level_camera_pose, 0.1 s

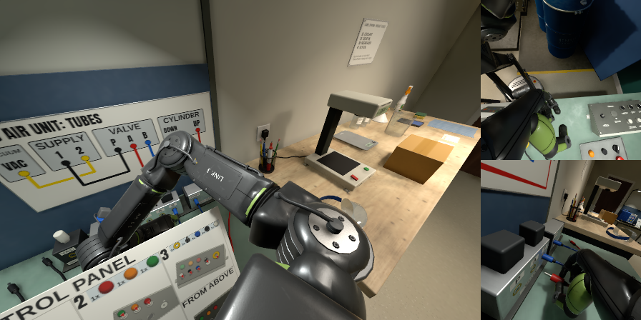R -255 537 318, -5 91 41, 81 -21 55, 2, tips 18 33 107, 19 57 108, 7 45 63, -10 42 56, -22 42 51. L -479 225 -127, -69 73 -1, -60 -56 57, 12, tips 18 -28 106, 17 -66 108, 7 -44 74, -10 -40 66, -21 -39 60. Base. Head -56 36. Camera 577, 0 59 81, 100 0 0
R436634329495591541581479555002t500500500i500500500m500500500r500500500l500500500 L380556218431573499440444557012t500500500i500500500m500500500r500500500l500500500 B500500500 E500500

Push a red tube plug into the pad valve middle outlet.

R434634332496592538579480558000t502520487i504481486 Lm500500499r500499500 E501500
